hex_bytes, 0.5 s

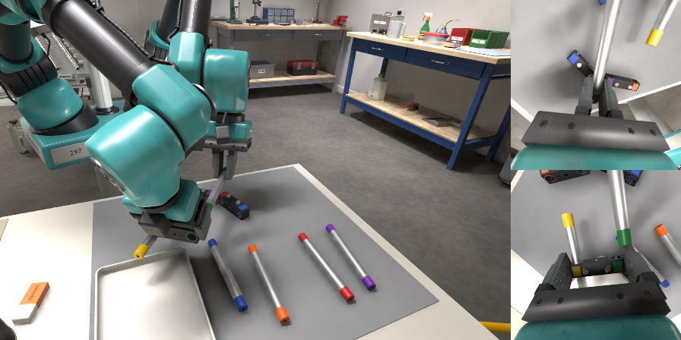R -115 331 403, 9 89 44, 98 0 -21, 80. L -51 311 543, -3 98 -20, -99 0 16, 14. Camera 398, 2 49 87, 100 -4 0

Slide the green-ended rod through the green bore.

80080080080080080041E85383E8087EB7FE85DFFF
